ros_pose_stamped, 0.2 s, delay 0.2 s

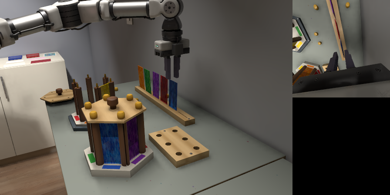R 871 -12 148, -1 1 -100, 99 15 -1, 22. Base. Camera 551 -798 388, 25 90 -35, 96 -29 -5
pose: {position: {x: 0.8710, y: -0.0119, z: 0.1477}, orientation: {x: -0.653, y: -0.757, z: 0.001, w: 0.005}}
gripper: {position: 0.0216}
base: {forward: 0.0000, left: 0.0000, turn_left: 0.000}

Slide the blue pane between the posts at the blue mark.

pose: {position: {x: 0.8720, y: -0.0111, z: 0.1249}, orientation: {x: -0.657, y: -0.754, z: 0.002, w: 0.001}}
base: {forward: -0.0001, left: -0.0001, turn_left: 0.000}
